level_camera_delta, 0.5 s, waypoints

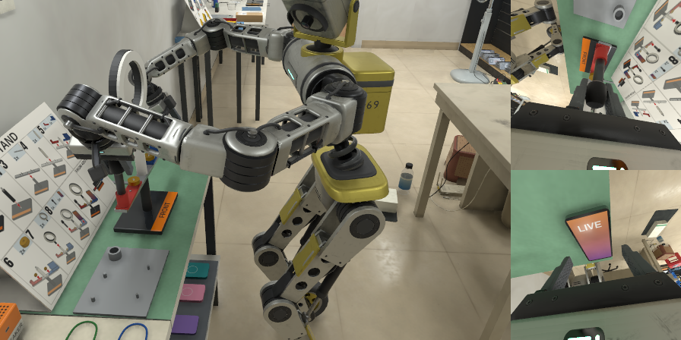R -247 616 1263, 50 87 -2, 3 0 100, 90. L -279 459 758, 2 87 50, -100 0 5, 30. Base. Camera 1472, 1 52 86, 100 -1 0

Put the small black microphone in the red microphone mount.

R500500500 L500513499500500500470
